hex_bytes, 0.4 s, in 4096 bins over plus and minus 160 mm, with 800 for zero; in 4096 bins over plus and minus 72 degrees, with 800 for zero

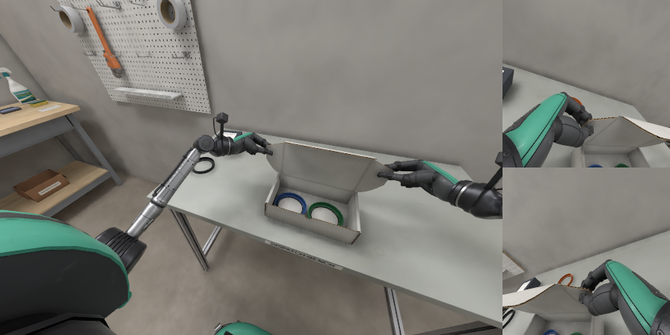R 361 323 350, -78 42 47, 52 -1 86, 0, tips 15 39 123, 22 50 124, 6 52 125, -10 42 57, -22 42 51. L 55 329 480, 89 40 -22, -24 0 -97, 0, tips 15 -40 124, 24 -50 125, 4 -52 125, -10 -43 56, -22 -42 51. Base. Camera 1358, -2 64 77, 100 3 0

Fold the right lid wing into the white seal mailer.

81973C8456718058B1FFF80080080080080080080080080080080080080080080081B8BD839999806746FEA800800800800800800800800800800800800800800800800800800
